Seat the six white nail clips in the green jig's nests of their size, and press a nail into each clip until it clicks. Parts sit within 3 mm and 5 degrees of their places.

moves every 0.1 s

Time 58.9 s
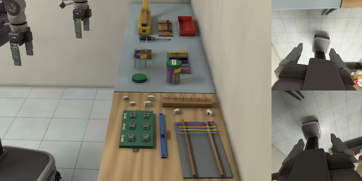C529 R385671619500600500476500403094e348555625 L438671696500600500476500403094e392563707

R499499500 L499499500
B502499499
B507496498
B515492496
B523487495
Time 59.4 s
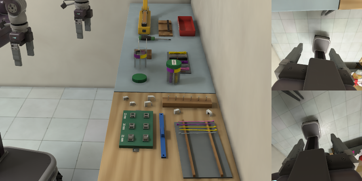C529 R387671616500600500475500403094e351555623 L441671692500600500475500403094e395563705

B531483493
B537480491
R501501498 B543477489
B548473488
B553470487
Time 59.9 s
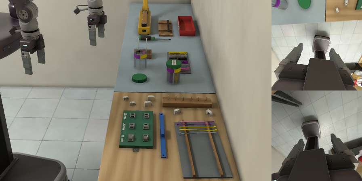C529 R404671596500600500471500404094e366555606 L460671670500600500472500404094e413563686

B557468485
B560467484
B562465484
B563465485
B563465484
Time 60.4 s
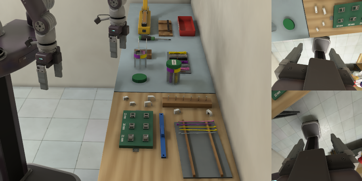C529 R426671566499600500466500406094e388555578 L487671636500600500466500406094e440563656

B562466484
B560467485
B557468486
B554470486
B549473487
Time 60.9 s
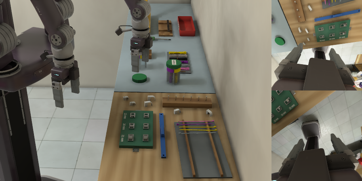C529 R445671535499600500461500408094e408555549 L510671602500600501461501408094e464563624

B544476489
B539478491
B532482492
B524486494
B517491496
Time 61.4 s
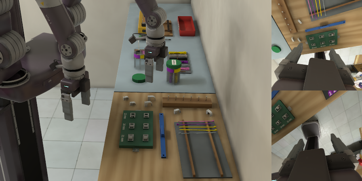C529 R455671518499600501458500409094e419555532 L522671583500600501459501409094e478563604

B509495497
hold
hold
hold
hold
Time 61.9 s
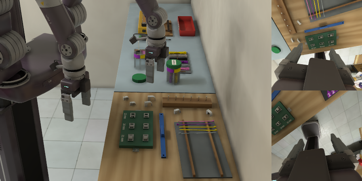C529 R455671517500600500458500409094e421555529 L522671582500600500458500409094e480563602

hold
hold
hold
hold
hold
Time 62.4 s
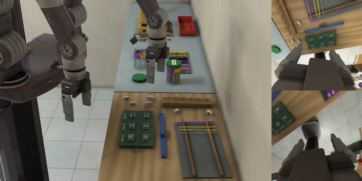C529 R455671517499600500458500409094e421555529 L523671582500600500458500409094e480563602

hold
R499490500500500500460 L500501510500495500460
R499483500500500500460e491490503 L501503522500489500460e501500505
R499486501500500500460 L502505536500483500460
R499495501500500500469 L503507546500478500463
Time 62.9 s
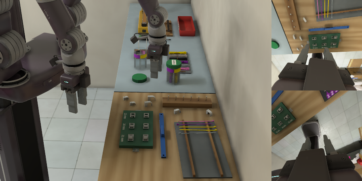C529 R455667517500600500458500409032e418552530 L523673593500600500476500403038e481563606

L504511553500475500500
L504514556500474500500
L504515551501475499500
R499499501 L502516543501479499500
L501514533501484500500
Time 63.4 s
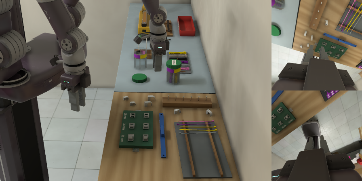C529 R456667517499600500458500409025e418552530 L525681618500600499518499402024e486565619

L501510522501489500500
R499499499500500499500 L500505511
hold
hold
hold
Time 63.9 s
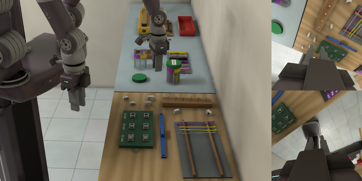C529 R456666517500600500458500409025e418552530 L526683622500600500525500403024e488567622

hold
hold
R498499501 L498499500
hold
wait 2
R499501500e501501500 L499500500e500501500
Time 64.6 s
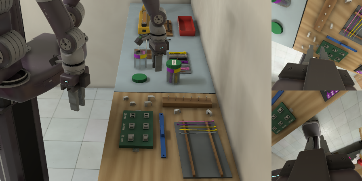C529 R455666517500600500458500409025e418552530 L525683622500600500525500403024e488567622

R499505500e501506500 L499505500e500506501
R499512500e501512500 L499511500e501512500
R499518500e503517499 L499518500e503517500
R499520500e504517499 L499519500e503518500
R498517500e502516499 L499517500e502517500
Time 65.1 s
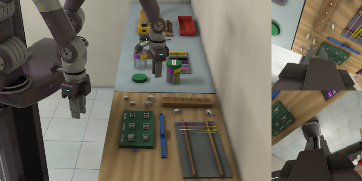C529 R455675517500600500458500409025e419558530 L525691622500600500525500403024e489574622

R498513500e500514500 L499513500e499515501
R498513500e500515500 L499513500e500515500
R499514500e500515500 L499513500e500514500
R499515500e501516500 L498515500e500516500
R499515500e500516500 L499515500e500515500
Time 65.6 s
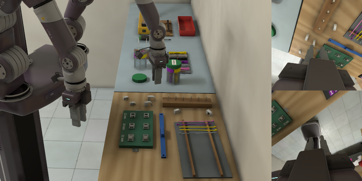C529 R455683517500600500458500409025e419566530 L525699622500600500525500403024e489582622

R499514500e499515500 L499513500e500514500
R499513500e499514500 L499513500e500514500
R499513500e500514500 L499513500e499514500
R499515500e501515500 L499514500e500515500
R499514500e500515500 L499514500e500514500
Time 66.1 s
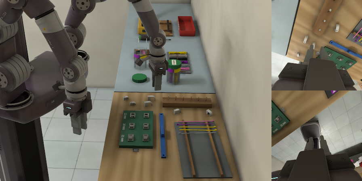C529 R455691517500600500458500409025e419574530 L525707622500600500525500403024e489590622

R498513500e499514501 L499513500e499514501
R498513500e499515500 L499513500e499514500
R499514500e500515500 L499513500e499515501
R499515500e500516500 L499514500e500515500
R499516500e501516500 L499516500e501516500
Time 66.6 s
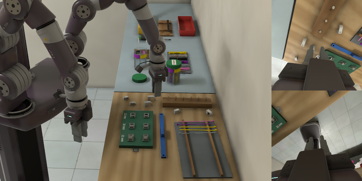C529 R455698517500600500458500409025e419582530 L525715622500600500525500403024e489598622

R499514500e500515500 L499515500e501515500
R499513500e500514500 L499513500e499514501
R499511500e498514501 L499510500e497513501
R499506500e495511502 L499505500e496508500
hold
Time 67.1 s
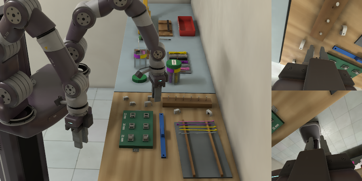C529 R455704517500600500458500409025e418589530 L525720622500600500525500403024e488605622

hold
hold
L499500500
L498499500
L491494501
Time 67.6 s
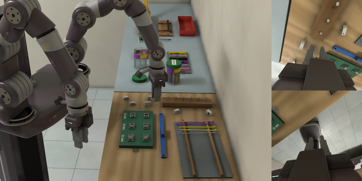C529 R455704517500600500458500409025e418589530 L525720622500600500525500403024e488604622

L481489502500499500500
L477496502
L480507501
L488509500500500500500
L495504500
